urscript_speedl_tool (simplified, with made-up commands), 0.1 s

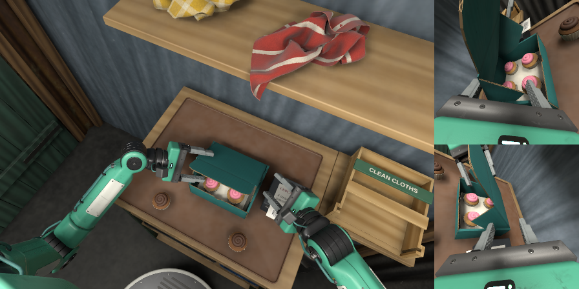R 164 716 255, -42 43 80, 43 -68 60, 52. L -27 770 337, 92 38 3, -30 76 -58, 84. Base. Camera 901, 1 88 47, 100 -1 0

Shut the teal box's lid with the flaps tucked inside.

right: speedl(in_tool([0.069, 0.091, -0.040, -0.34, -0.44, 0.85]), a=5)
right: rq_move(135)
left: speedl(in_tool([0.000, 0.000, 0.000, 0.00, 0.00, 0.00]), a=5)
left: rq_move(61)
set_base([0.000, 0.000, 0.00])
